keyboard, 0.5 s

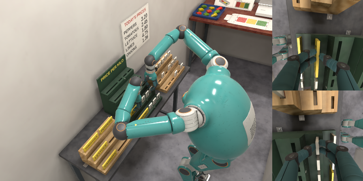R 26 1084 1173, 0 100 1, 85 0 -53, 5, tips 0 -12 145, 12 10 146, -12 10 147. L -92 1074 983, -12 99 10, -83 -16 54, 5, tips 0 12 146, 12 -10 147, -12 -10 147. Base. Camera 1191, -5 68 73, 100 7 0

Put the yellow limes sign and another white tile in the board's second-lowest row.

R> d1 r9 s1 z13 thumb 0 -6 0 index 0 6 0 middle 0 6 0 L> r8 z14 thumb 0 6 -1 index 0 -7 0 middle 0 -7 -1
